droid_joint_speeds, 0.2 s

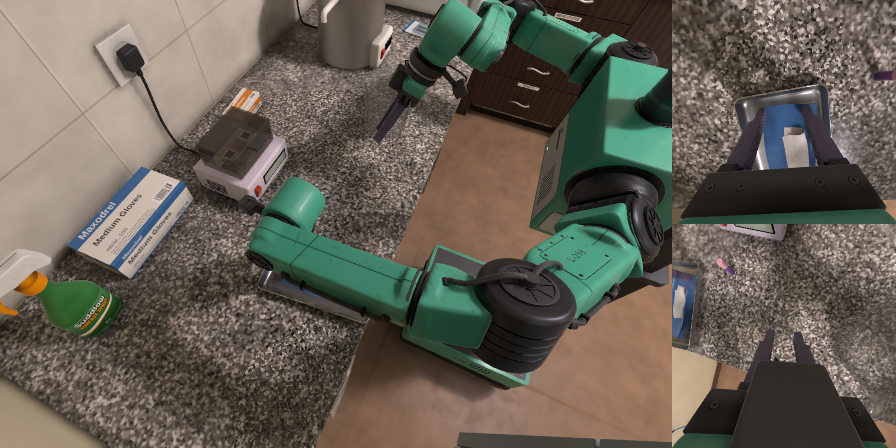R joints 92 26 -74 115 79 -90 78, 464 43 972, 34 23 -91, 20 -96 -17, 28. L joints -54 120 41 71 -68 69 3, 527 365 879, 21 -1 -98, 3 -100 1, 53. Torso joints 652. Camera 323 575 1485, 22 -47 -86, -91 -42 0

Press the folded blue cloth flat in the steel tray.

[0.00, 0.00, 0.00, -0.01, 0.00, 0.00, 0.00, 0.65, -0.01, 0.00, 0.00, -0.05, 0.02, 0.00, -0.05, 0.34, 0.000]
